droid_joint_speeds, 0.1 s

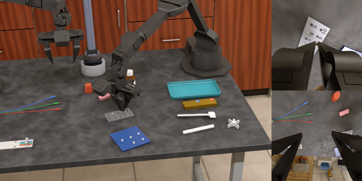R joints 60 11 81 -1 89 57, 269 -113 993, 1 -3 -100, -5 100 -3, 66. L joints 52 34 75 0 69 -1, 371 70 837, 1 -3 -100, 80 60 -1, 5. Camera 1692 -71 1690, -85 12 -51, 16 99 -3

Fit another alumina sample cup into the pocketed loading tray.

[0.00, 0.00, 0.00, 0.00, 0.00, 0.00, 0.00, 0.03, 0.09, -0.03, 0.00, 0.07, 0.00, 1.00]
